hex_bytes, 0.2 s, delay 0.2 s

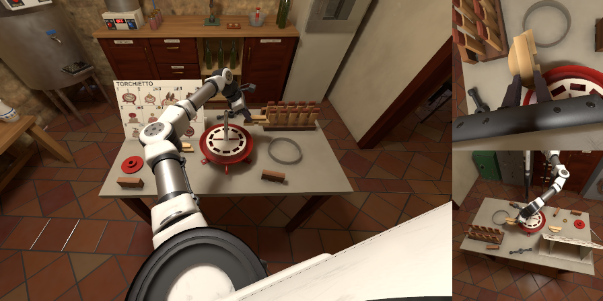R 105 530 641, 54 84 0, 1 -1 -100, 23. Base. Camera 694, 0 77 63, 100 0 0

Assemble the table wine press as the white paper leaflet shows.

5DD90C6DB800800800FFD800800800
